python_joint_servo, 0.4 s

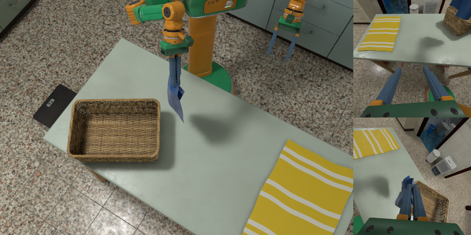R joints 121 47 -78 84 -103 100 18, 480 -262 1197, 63 -15 -76, 13 -95 30, 4. L joints 67 80 -46 135 -92 69 20, 378 165 1040, 53 -37 -76, -57 -82 0, 60. Torso joints 799. Camera 1056 -362 2274, -39 6 -92, 23 97 -3
right.servo_j([2.120, 0.824, -1.362, 1.466, -1.805, 1.748, 0.316])
right.gripper.move(0.004)
left.servo_j([1.163, 1.390, -0.811, 2.348, -1.608, 1.207, 0.358])
left.gripper.move(0.060)
torso.move(0.799)

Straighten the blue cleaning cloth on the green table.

right.servo_j([2.121, 0.823, -1.362, 1.465, -1.805, 1.748, 0.316])
right.gripper.move(0.006)
left.servo_j([1.164, 1.389, -0.810, 2.348, -1.608, 1.209, 0.358])
